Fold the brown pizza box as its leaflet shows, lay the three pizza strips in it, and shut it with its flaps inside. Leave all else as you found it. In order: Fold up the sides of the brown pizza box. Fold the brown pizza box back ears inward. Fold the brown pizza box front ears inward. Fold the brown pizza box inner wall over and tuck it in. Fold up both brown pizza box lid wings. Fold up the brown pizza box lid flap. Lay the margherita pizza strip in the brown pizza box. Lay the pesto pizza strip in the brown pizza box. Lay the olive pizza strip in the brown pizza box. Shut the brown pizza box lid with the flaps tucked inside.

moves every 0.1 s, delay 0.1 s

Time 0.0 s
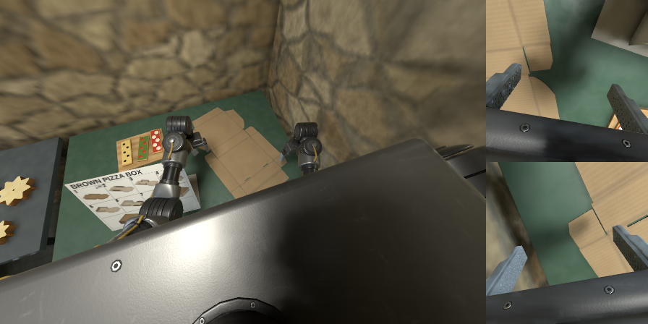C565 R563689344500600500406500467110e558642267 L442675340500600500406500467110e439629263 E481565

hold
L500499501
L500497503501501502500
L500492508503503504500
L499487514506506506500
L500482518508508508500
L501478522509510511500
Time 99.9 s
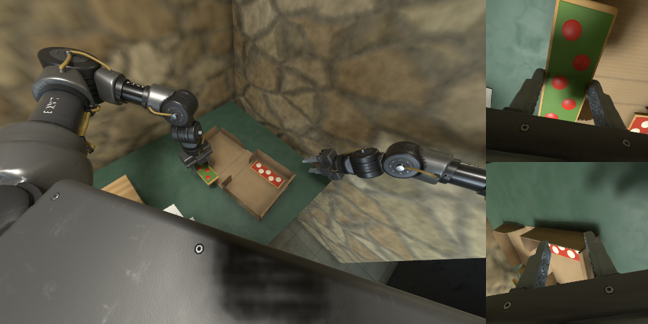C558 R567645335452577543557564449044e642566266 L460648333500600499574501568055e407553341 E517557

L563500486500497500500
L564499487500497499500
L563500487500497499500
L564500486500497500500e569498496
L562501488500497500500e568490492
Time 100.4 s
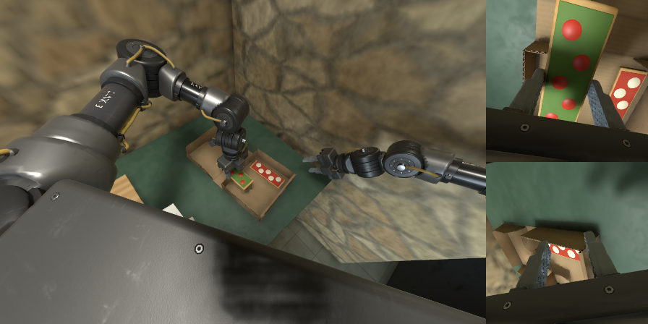C558 R567645336452577543557564449044e642566266 L494647327500600500570500572055e443554347 E517557

Re500501500 L550507495501497499500e551496490
L533512502
L515508504500499499500
L503504502
hold
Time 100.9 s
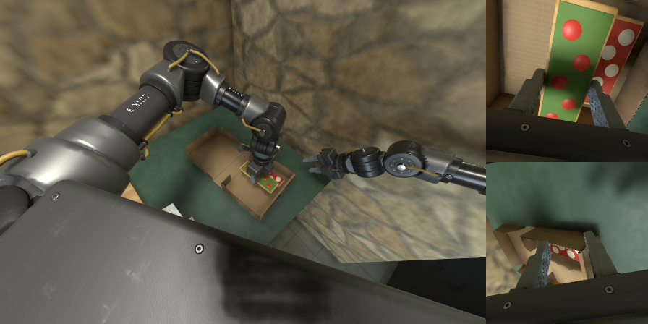C558 R567644336452576543557564449044e641566266 L516650325500600500567500575055e466553343 E517557

hold
L500514500
L499530500
L498537500
L500533501
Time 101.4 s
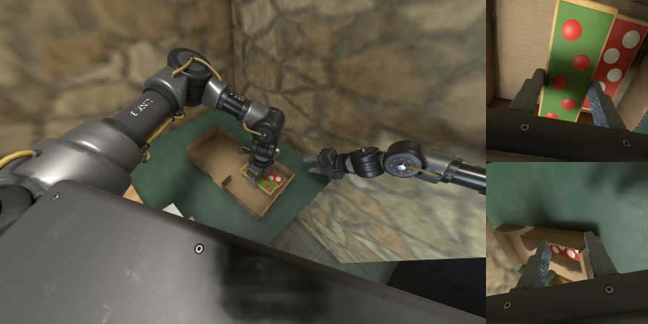C557 R567644336452577543557564449044e642566266 L516657325500600500567500575055e466558343 E517557

L500525500
L500517499
L500510499
L500505500500500500515
L500502500500500500506
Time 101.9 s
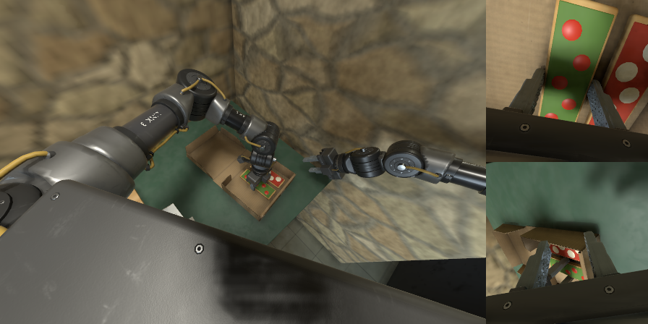C558 R567644336452577543557564449044e642566266 L516669325500600500567500575055e467568341 E517557

hold
hold
hold
hold
L499481500e500482503
L499461500
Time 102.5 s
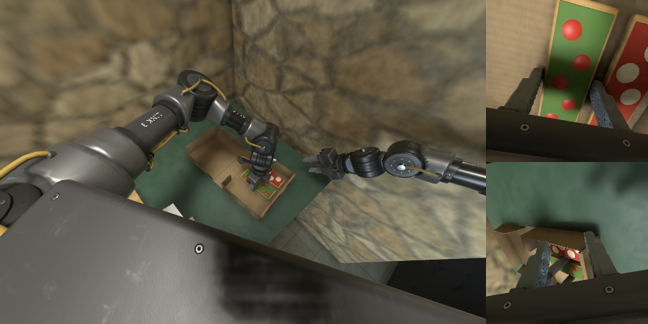C558 R567644336452577543557564449044e642566266 L517669325500600500567500575061e467568341 E517557

L494448502
L484449502
L464466506
L445486509499501500505
L435498511e436493509
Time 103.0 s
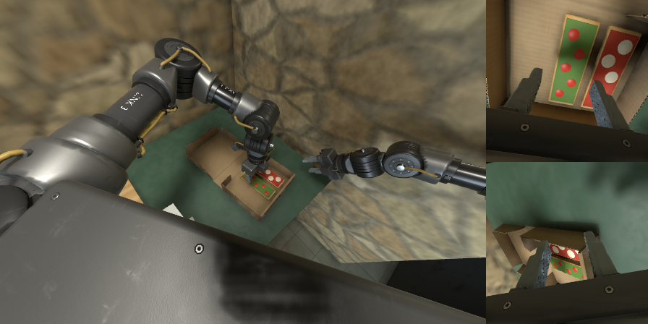C557 R567645336452576543557564449044e641566267 L509648326500600501567499575061e458552345 E517557

L434500511500501500500e436494503
L434499510500501501500e434496499
L435499509500501501500e432497493
L436499510e432494488
L435499508500501500500
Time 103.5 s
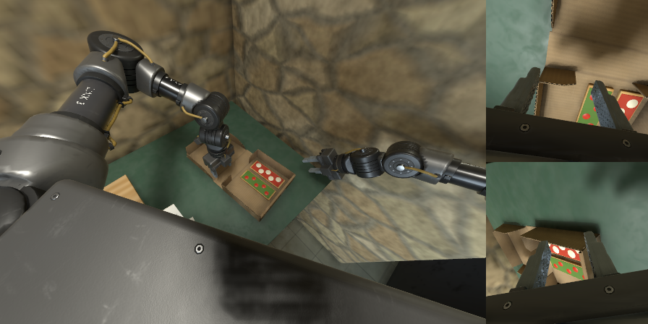C557 R567645336452577543557564449044e642566266 L475647332500600500568500573066e423549346 E517557

L436499499
L437501487500501501500
L439500478500501501500
L441500474500502500500
L441501473e439502454
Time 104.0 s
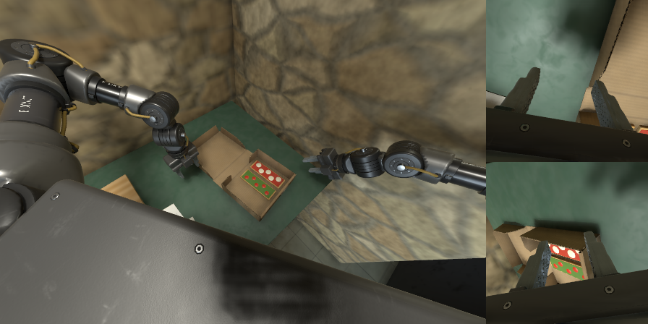C558 R567645336452577543557564449044e642566266 L442647328500600500570500572066e388549332 E517557

L441501473500501501505
L441501472
L441501472499501500500
L441501472
L441501473500501500500
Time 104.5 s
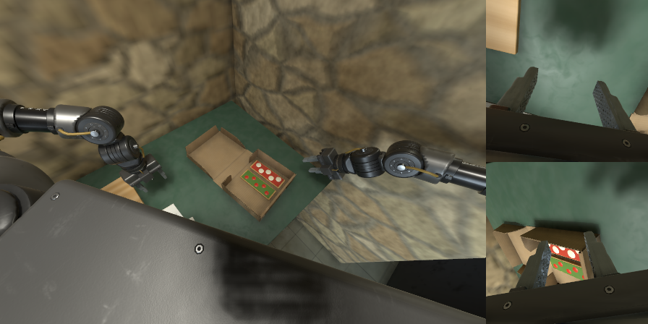C558 R567645336452577543557564449044e642566266 L410647314500600500571500570071e357551300 E517557

L440501472e473503416
L440501472500501501500e483496422
L438500472500501501503
L441500474500502501500
L440501473
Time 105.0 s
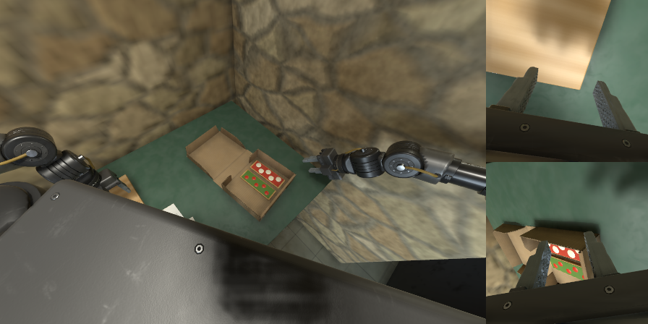C558 R567645336452577543557564449044e642566266 L379648300501600500572500569071e345553257 E517557

L441502473e504496451
Re500501500 L442503473500501500500e506498457
Re500499500 L445505474e506499467
L461514479501501501500
L478522485500501501503
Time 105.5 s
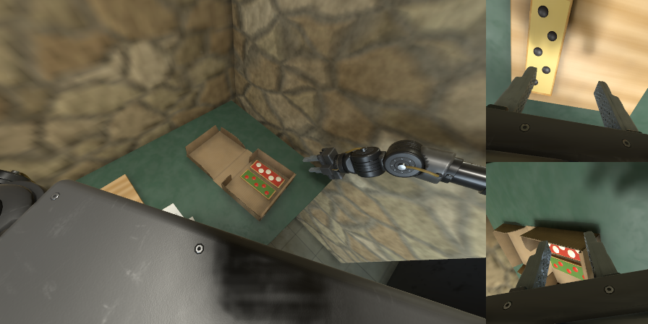C558 R567644336452576543557564449044e642566266 L348649285501600500574500567074e347551232 E517557

L491517493
hold
L500500500500500501495
hold
hold
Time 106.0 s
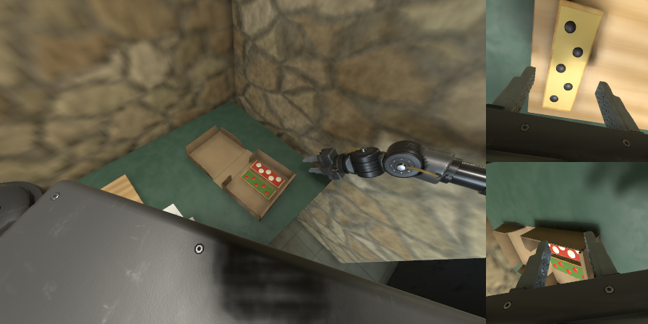C558 R567645336452577543557564449044e642566266 L342655281500600500574500567076e347553230 E517557

hold
hold
L501513500
L501524499e500515504
L500525500e500516505
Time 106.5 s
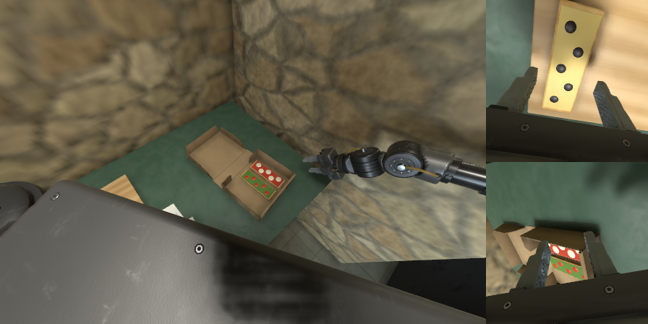C558 R567645336452577543557564449044e642566266 L342657281500600499574501567072e347554231 E517557

L499520500
L500513500
L501506500
L501502500
hold
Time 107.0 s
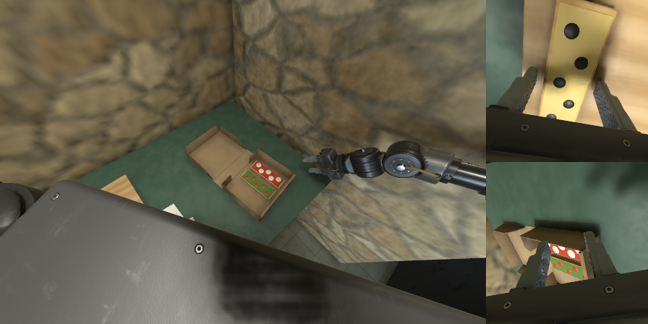C558 R567645336452577543557564449044e642566266 L342667281500600500574501567072e347559233 E517557

hold
L500500500500501500478
hold
hold
L500500500
hold
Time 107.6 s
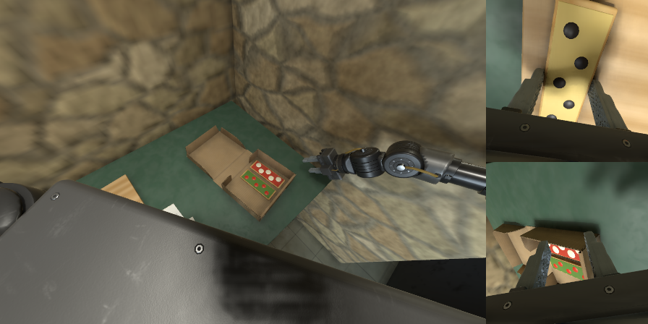C558 R567645336452577543557564449044e642566266 L342667281500600500575501566056e347559233 E517557

hold
L500500500501499500494
hold
L500500500500500500500
hold
hold
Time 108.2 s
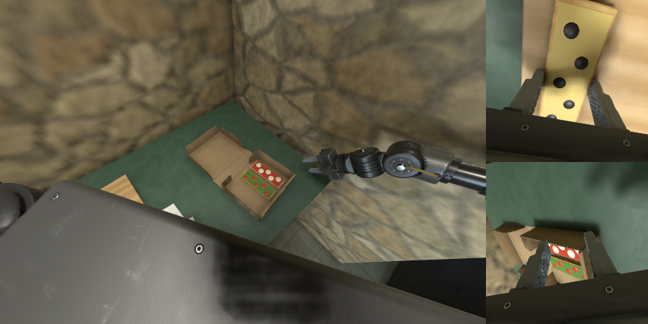C558 R567645336452577543557564449044e642566266 L342667281500600500575500566055e347559233 E517557

L500481500
L502462501
L511453504e501479490
L523456510e500485496
L539472519500499500500
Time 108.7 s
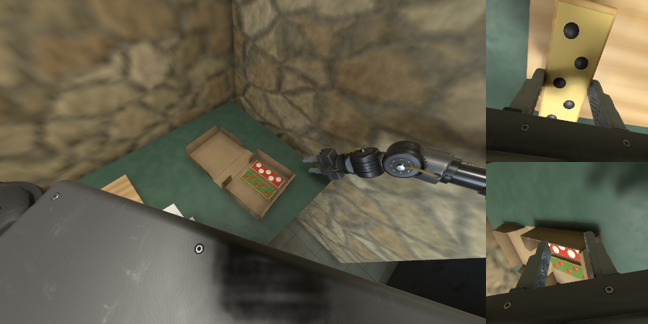C557 R567645336452577543557564449044e642566266 L345652282500600500575500567055e347553230 E517557

L553490525
L559500529499499499500
L560500529e494505552
L560499528500499499500e498506559
L561499528e502504568
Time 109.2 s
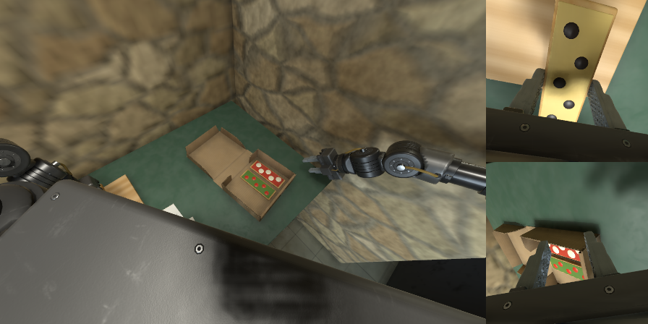C558 R567645336452577543557564449044e642566266 L373647296500600500574500568055e345552246 E517557

L561499528500498500500e509503578
L560499528
L560500528
L560500528500499499500
L559499528500498499500
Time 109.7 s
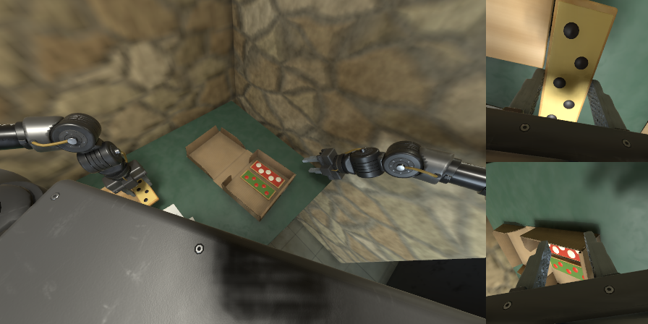C558 R567645336452577543557564449044e642566266 L405648311499600500572500569055e352553288 E517557

L559499527
L560499528500499500500e555500566
L561499529500499500500e559498559
L560499528500499500500e559498549
L560499525500499500500e560500541
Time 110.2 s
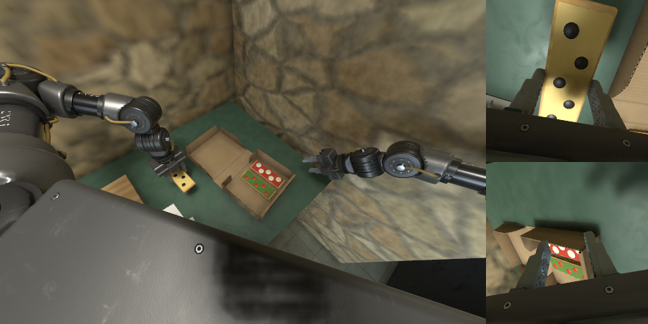C558 R567645336452577543557564449044e642566266 L437647326500600500570500571055e379554325 E517557

L560499514500498499500e562499534
L561499501e567492530
L560499486501499500500e570493526
L560500475e575500520
L558500469500499500500e572505513
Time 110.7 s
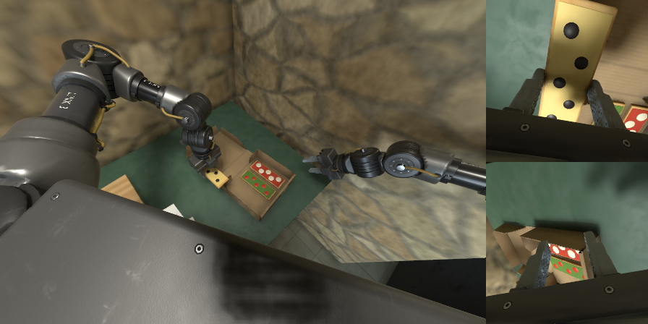C558 R567645336452577543557564449044e642566266 L469647328500600500568500573055e414552343 E517557

L559500467e576498508
L557500469500499499500e577493500
L555501472500499500500e571496495
L544507482500499500500e553505492
L530512494
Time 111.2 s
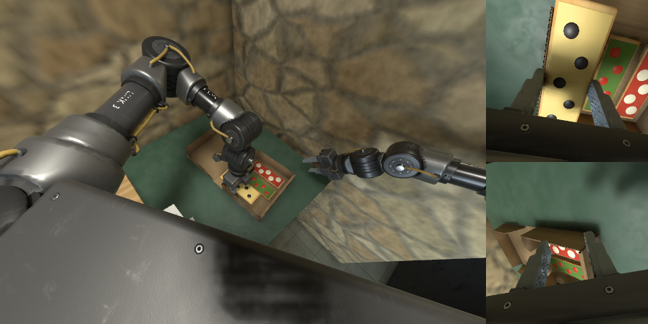C557 R567645336452577543557564449044e641566266 L499648312499600500567500574055e454552346 E517557

L515509501
hold
hold
hold
L500515499500499500500
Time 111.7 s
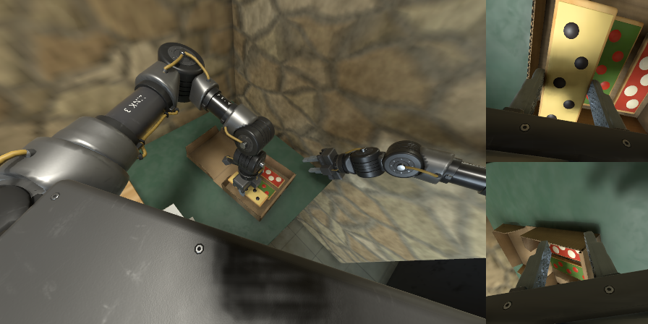C558 R567645336452577543557564449044e642566266 L505651312500600500567500574055e462554344 E517557

L500530500
L499536500
L499533500
L500525499
L500517500
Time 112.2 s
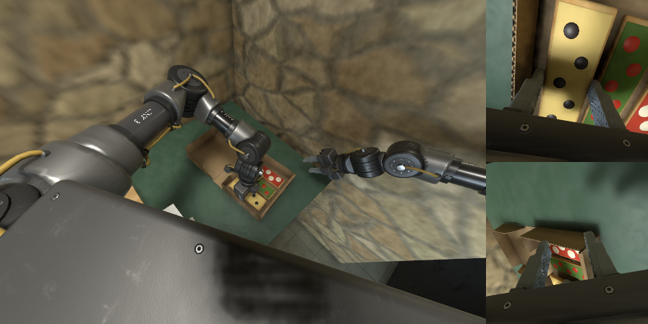C558 R567645335452577543557564449044e642566266 L505666311500600500566500575055e462566343 E517557

L500510500
L500505500500500500514
L500502500500500500506
hold
L500500500
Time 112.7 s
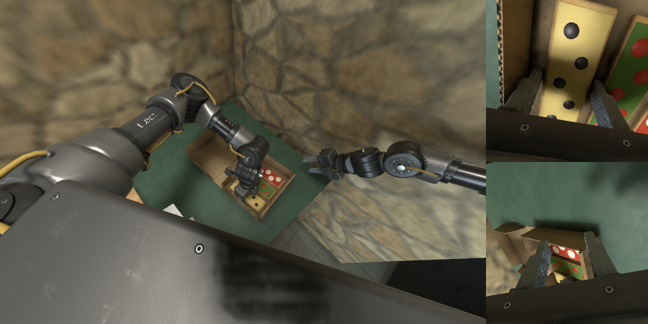C558 R567645336452577543557564449044e642566266 L505670312500600500566500575061e462570342 E517557

hold
hold
R496501497498500498500 L499482500
R493502494496500496500 L499463500500501500503e500468506
R490502493495500495500 L497449504500502500500e497456507
R489502491495500494500 L492449510500505500487e486454508
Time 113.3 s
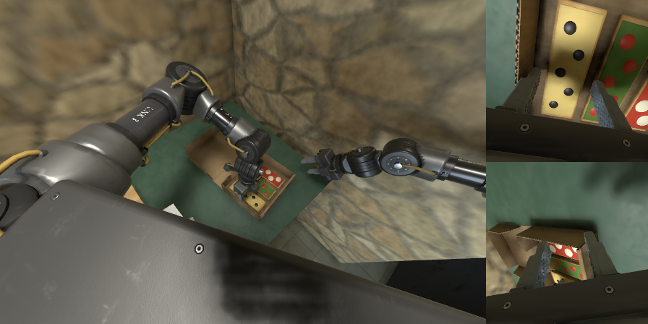C558 R565646334455580540559560447044e640565268 L504660312500600500567500574064e461564343 E517557

R487503490494499493500 L481464527499514499500
R486504489493500492503 L470484543498523498480
R485504489492500491500 L464497551498527497500
R484504487492500491500 L462498554498528497487
R485504487492500491495 L463498552499527497500
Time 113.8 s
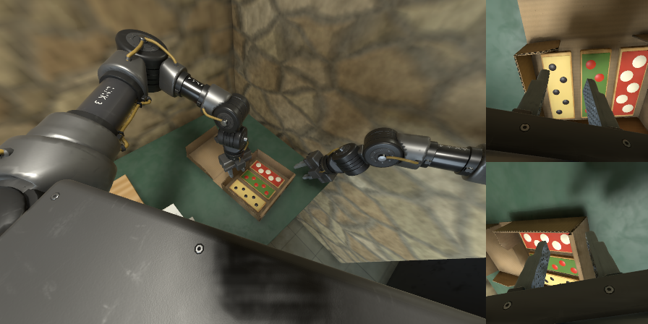C558 R558647328466589530567545441047e633561278 L492647330503600498588499548037e442549347 E517557

R485503486492500491500 L465497552499527497492e456490496
R485503486492500491500 L465497552500528496500e465490494
R485504486492500491500 L464497552500528496493e471490494
R485504487491500491500 L463497551500527496500e479493495
R485502487492500491500 L463497552501528496492e485494496
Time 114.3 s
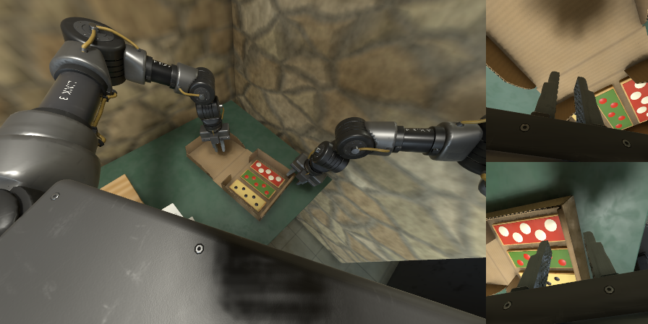C558 R550648321481597517572525436042e618557292 L473645358507600493600493500021e420544345 E517557

R486502488493499491500 L462500550501528495500e488503497
R488503488493499492503 L460503547501528495495e491508499
R489502490493500494500 L457506544502527495500e495513499
R490502491494500494500 L456509541502527496494e502518502
R492502492496500495495 L462510533501523497500e508519502
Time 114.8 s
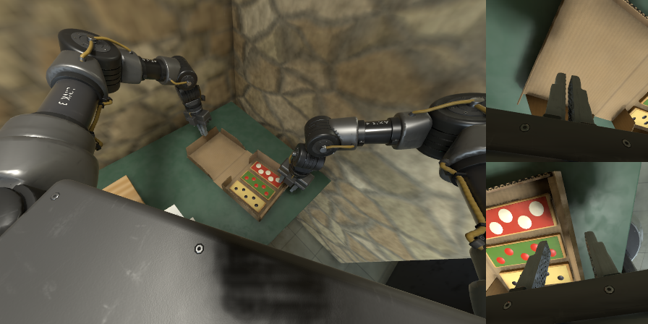C558 R544653315495600504575506434045e602557301 L451649383512599490587485452000e414549344 E517557

R494501494497500496500e484499506 L470507527501518497500e513519503
L484501516502510498500
hold
hold
hold
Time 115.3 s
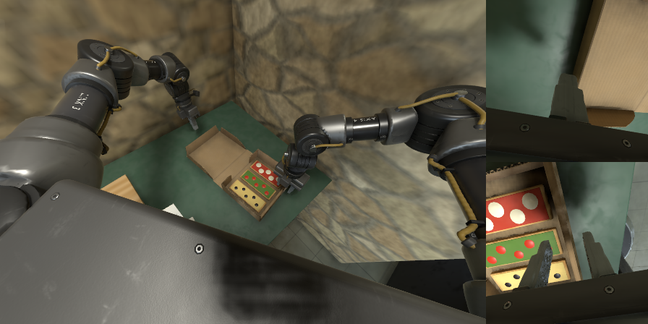C558 R541651313500600500575500434040e595554304 L441649392513598489574482435000e418553345 E517557

hold
hold
L500500500
hold
hold
R500513499500500500494 L501509499
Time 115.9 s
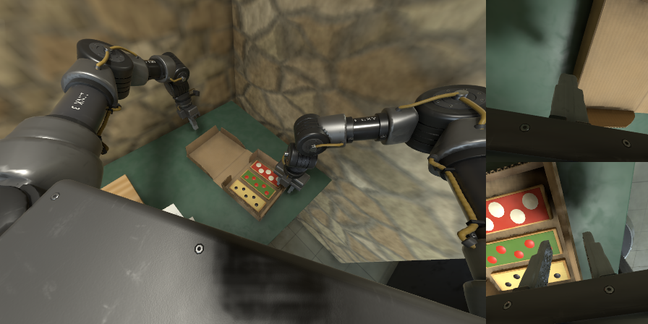C558 R541651313500600500575500434040e595554304 L441649392513599489574483435000e418553345 E517557

R501525499500500500488 L501517499
R501530499 L501521499
R500528500500500500494 L502519499
R500521499 L502517497
R500514499500500500494 L503514497
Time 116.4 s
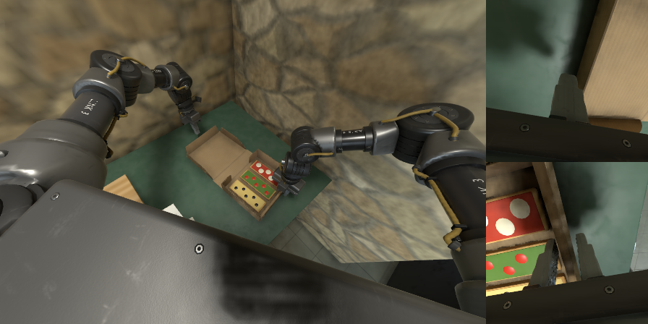C558 R541663313500600500575500434024e594563303 L441658392513598489574483435000e420558344 E517557

R500507500 L502512497
R500502500500500500482 L502509499
R500500500 L501507499
L501506499
R500500500502500502500 L501504499
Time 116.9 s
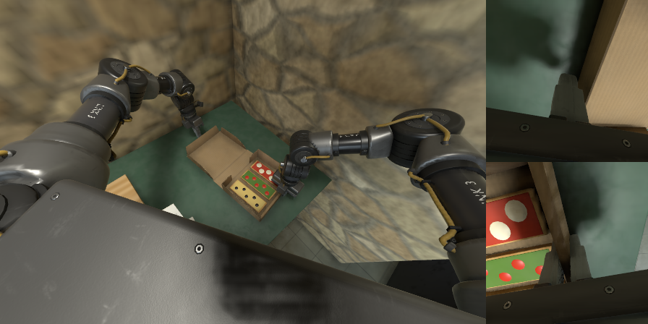C558 R542666313500600500575500434009e593566303 L442663391513599489574483435000e421563344 E517557

R500499499504500504500 L501502499
R501499499506500506500 L502500499
R501499499507500508500 L502500498
R502499499508500508500 L502499498
R501499499507500507500 L502499498
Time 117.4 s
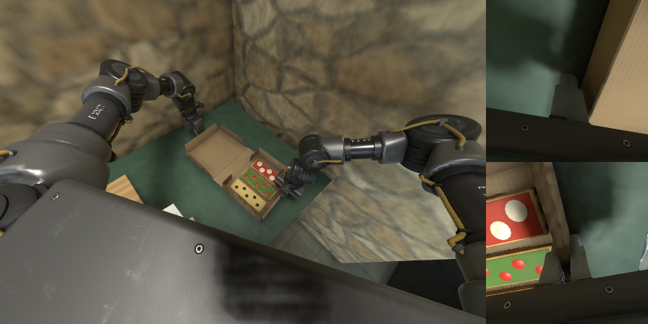C558 R542666313491599508575512434009e600567300 L443664390513599489574483435000e421563344 E517557

R501500499505500505500 L502499498
R500500500503500503500 L502500497
L504500496
L506500495
R500499500 L508499493
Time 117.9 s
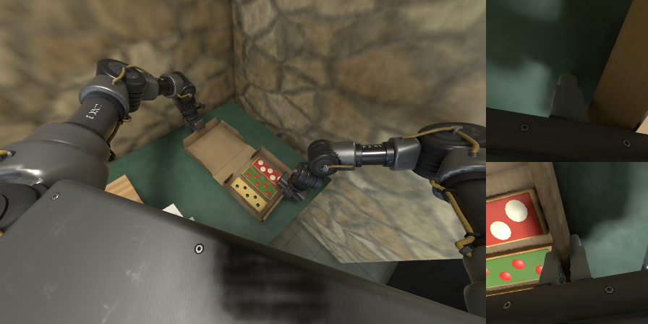C558 R542666312486598512574519435009e607569297 L445664389513599489574483435000e420563344 E517557

L509499492
R499500500499500499500e494495504 L507498494
R499500501497500496500e486494508 L503497497
R497499502496500495500 L502495498
R496499503495500494500 L502492498
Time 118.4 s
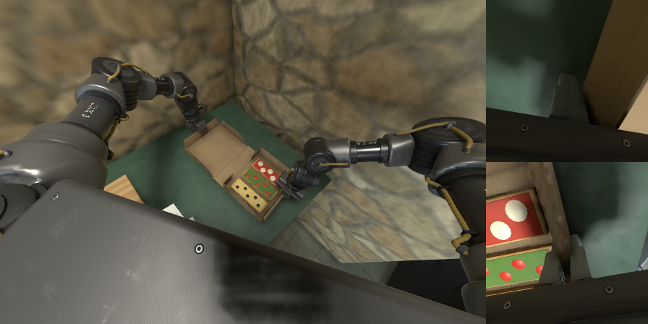C558 R543666312491599508574512434009e603568299 L447663386513599489574483435000e418562344 E517557

R496500503496500495500 L503487498
R497500502497500496500 L505481496499500500514
R498500501498500497500 L509464492499500500509
R499500501499500498500 L513448488500500500528
L518442484
